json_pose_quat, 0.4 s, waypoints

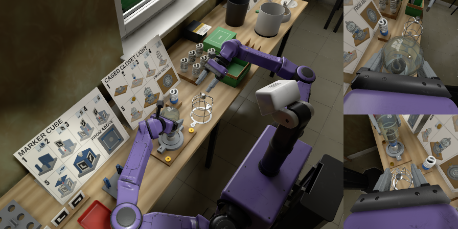R 479 -284 207, 18 75 -64, 98 -20 4, 54. L 496 -62 176, 11 -81 -58, -99 -14 0, 83. Base. Camera 28 540 1153, 38 -49 -78, -79 -61 -1
{"right": {"position": [0.479, -0.284, 0.207], "rotation": [0.254, -0.696, -0.580, -0.338], "gripper": 0.054}, "left": {"position": [0.496, -0.062, 0.176], "rotation": [0.303, 0.672, -0.580, 0.347], "gripper": 0.083}, "base": [0.000, 0.000, 0.000]}

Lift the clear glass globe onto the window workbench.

{"right": {"position": [0.566, -0.259, 0.191], "rotation": [0.097, -0.594, -0.788, -0.133], "gripper": 0.061}, "left": {"position": [0.481, -0.014, 0.239], "rotation": [0.304, 0.671, -0.580, 0.347], "gripper": 0.077}}
